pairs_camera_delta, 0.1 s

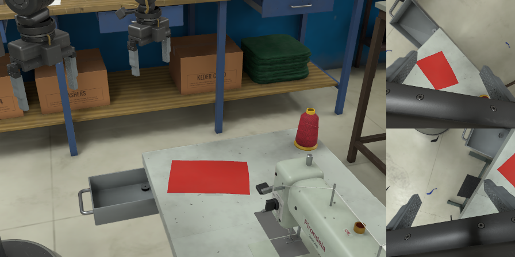R -297 -73 951, 0 85 52, 64 -40 66, 110. L -115 -177 1272, 1 86 52, 63 -40 66, 110. Camera 885, 0 -85 -52

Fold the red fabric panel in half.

R: position x=+0 y=+0 z=+1 | L: position x=+11 y=-9 z=+11 rotation rx=-1.5 ry=-0.1 rz=-1.8
